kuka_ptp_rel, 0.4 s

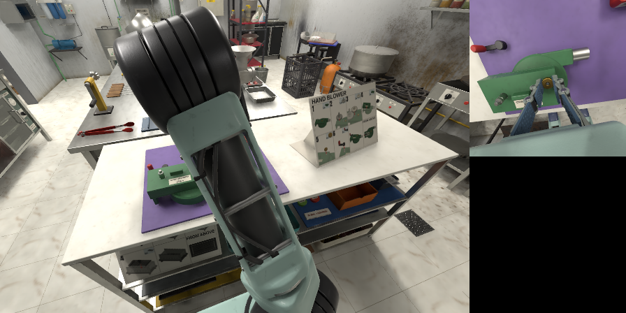R joints -36 27 -34 94 17 63 172, 525 91 118, 1 0 -100, 9 -100 0, 23. Torso joints 305. Base. Camera 0 108 589, 71 -24 -66, -31 -95 0

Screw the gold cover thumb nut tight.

PTP_REL {A1 -4.12, A2 1.46, A3 -6.06, A4 -0.05, A5 3.52, A6 1.01, A7 0.13}
GRIP(0.0)
